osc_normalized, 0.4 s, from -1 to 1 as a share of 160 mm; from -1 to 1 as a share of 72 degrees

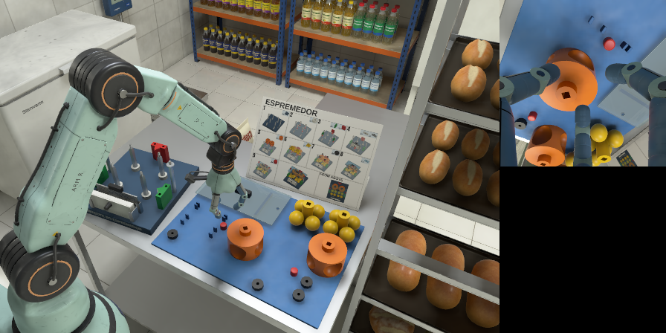R 429 -132 163, -1 1 -100, 100 8 -1, 52, tips 0 -34 147, 29 17 146, -29 17 146. Base. Camera -236 -592 1022, 65 37 -66, 50 -87 1

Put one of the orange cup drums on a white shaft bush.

[0.055, -0.342, -0.154, -0.004, -0.007, -0.007, 0.27, 0.000, 0.000, 0.000, 0.000, 0.000, 0.000, 0.000, 0.000, 0.000, 0.000, 0.000, 0.000]
